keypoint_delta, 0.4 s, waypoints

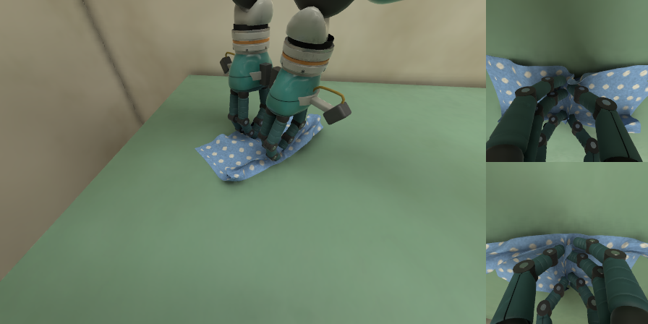R 70 224 262, -5 100 7, -77 0 -64, 6, tips 0 -12 146, 12 17 147, -12 5 148. L 21 224 321, 6 100 -7, 78 0 63, 0, tips 0 9 147, 12 -10 147, -12 -5 149. Base. Head 7 46. Camera 243, 0 72 70, 100 0 0

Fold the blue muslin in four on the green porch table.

R500503500496501495506501503t500510496i500492498m500492496 L499503501t500498498i500509500m500505498 B500500500
